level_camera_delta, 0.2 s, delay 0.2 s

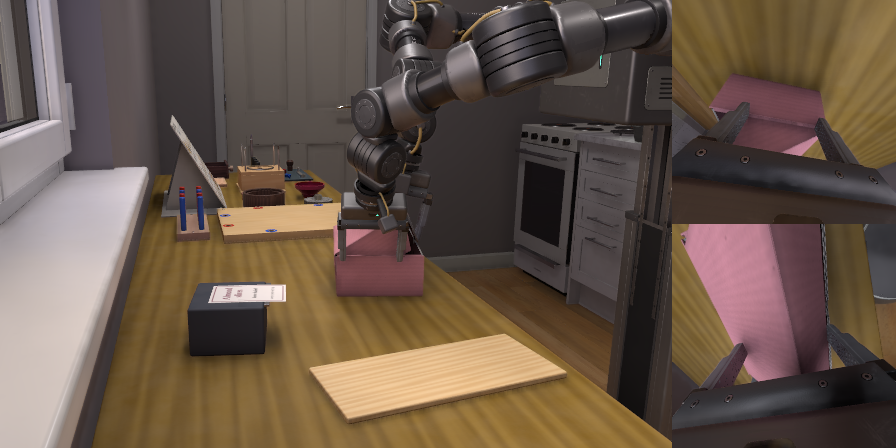R 102 294 1197, -21 98 0, 98 21 1, 110. L 64 318 1096, 0 91 42, -100 -1 1, 92. Camera 1206, 0 23 97, 100 0 0

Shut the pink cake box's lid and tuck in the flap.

R493513499500498484499 L502510499498501499501
